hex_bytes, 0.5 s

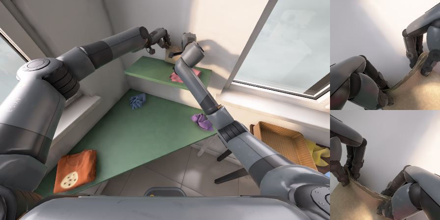R 104 255 659, -2 69 72, 11 -71 69, 0, tips 16 36 124, 24 51 125, 6 51 126, -13 48 121. L 19 252 698, 52 69 50, -48 72 -50, 0, tips 17 -35 125, 24 -51 125, 6 -51 126, -13 -47 121. Base. Head 0 50. Camera 1522, 0 77 64, 100 0 0

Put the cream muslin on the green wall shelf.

83868D8387C47EC7EDFFF80080080080080080080080080080080080084C9708358297F2809FFF800800800800800800800800800800800800800800800800800
